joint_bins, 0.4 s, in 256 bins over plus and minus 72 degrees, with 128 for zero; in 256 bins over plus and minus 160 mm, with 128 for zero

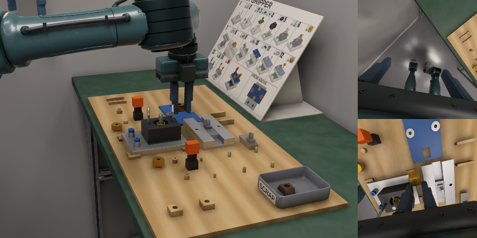R joints 102 50 -111 84 -81 79 -22, 522 -313 78, 0 0 -100, 82 -58 0, 20. L joints 116 35 -98 87 -70 98 -128, 490 169 255, 0 0 -100, 0 -100 0, 110. Torso joints 328. Base. Camera -305 -877 484, 75 52 -40, 57 -82 1

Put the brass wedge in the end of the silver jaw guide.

127 143 125 122 127 126 107 33 128 128 128 128 128 128 128 255 128 128 128 128
